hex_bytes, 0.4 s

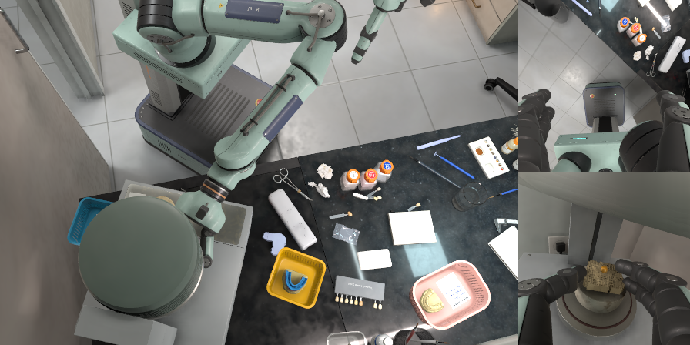R -152 996 168, -51 24 -82, -86 -19 48, 48, tips 0 -37 176, 15 25 176, -15 40 178. L 311 837 689, 0 100 0, -53 0 -85, 152, tips 0 92 177, 15 -91 178, -15 -91 178. Camera 1271, 4 93 36, 100 -5 0

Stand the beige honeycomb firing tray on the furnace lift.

7D47F580C8067F780FC908007E581480080080080082980D800800800800800800000800800800800800800800800800
